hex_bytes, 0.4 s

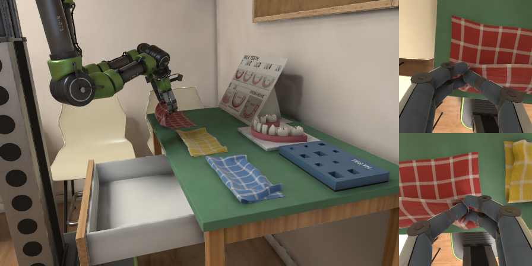R -124 289 1266, 26 96 9, 30 0 -95, 0, tips 0 -7 142, 12 6 144, -12 5 144. L -185 289 1467, 26 96 9, 30 1 -95, 0, tips 0 5 141, 12 -5 144, -12 -5 145. Base. Camera 1147, -1 30 95, 100 4 0

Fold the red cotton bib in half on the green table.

8F07FC8EB7FF6E2802FFF8008008008008008008008008008F07FE8F78026DD7FFFFF800800800800800800800800800800800800
